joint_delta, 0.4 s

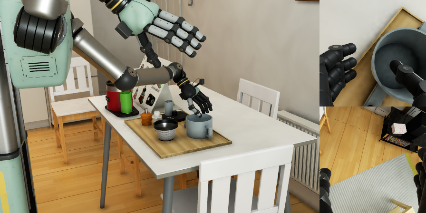R joints 161 -6 97 137 68 17 -167, 394 -462 529, 67 2 -74, 44 -81 38, 126, tips 0 -75 145, 23 74 147, 0 74 147, -23 74 147. L joints 41 -5 61 67 -10 -89 6, 676 400 96, 45 -42 -79, -68 -73 0, 50, tips 0 36 145, 23 -33 147, 0 -32 147, -23 -33 147. Torso joints 809. Base. Camera 238 -1326 680, 13 95 -30, 99 -15 -5

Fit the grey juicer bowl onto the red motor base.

L495511502451500544494481t500489499i500510499m500509500r500510499 B500500500
